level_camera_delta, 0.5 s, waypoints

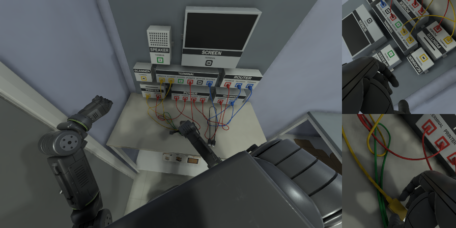R 74 662 374, 3 100 -3, 3 3 100, 13, tips 14 21 91, 14 58 92, 6 37 62, -8 34 55, -18 33 50. L -294 337 325, -46 18 87, -88 0 -47, 14, tips 14 -21 90, 14 -58 91, 5 -37 62, -8 -34 55, -18 -33 50. Base. Head -25 52. Camera 1516, 0 79 61, 100 0 0

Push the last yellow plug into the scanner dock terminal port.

R500501500500500500494t501504500i501494500m500500499r500500500l500500499 L500500500500500500501t500500500i500500500m500500500r500499499l500500500
